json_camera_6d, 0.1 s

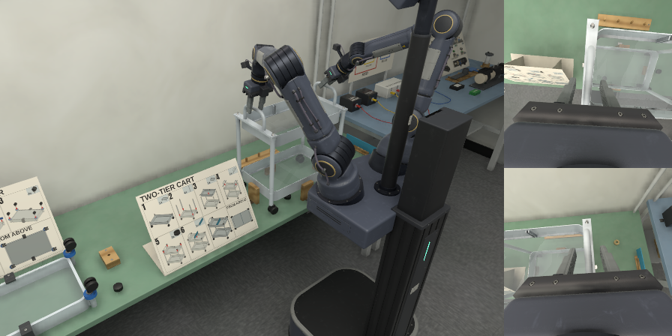R 320 -366 1719, -40 33 85, 79 -33 51, 45. L 12 -229 1522, -13 73 67, 80 -32 51, 45. Base. Camera 1791, -1 -84 -55
{"right": {"position": [0.320, -0.366, 1.719], "rotation": [-0.454, -0.881, 0.131, 0.794, -0.334, 0.507], "gripper": 0.045}, "left": {"position": [0.012, -0.229, 1.522], "rotation": [-0.587, -0.600, 0.544, 0.799, -0.318, 0.511], "gripper": 0.045}, "base": [0.000, 0.000, 0.000]}

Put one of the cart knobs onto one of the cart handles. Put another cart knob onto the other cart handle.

{"right": {"position": [0.321, -0.383, 1.705], "rotation": [-0.451, -0.880, 0.148, 0.803, -0.327, 0.499], "gripper": 0.045}, "left": {"position": [0.025, -0.246, 1.504], "rotation": [-0.598, -0.601, 0.530, 0.788, -0.319, 0.526], "gripper": 0.045}, "base": [0.000, 0.000, 0.000]}
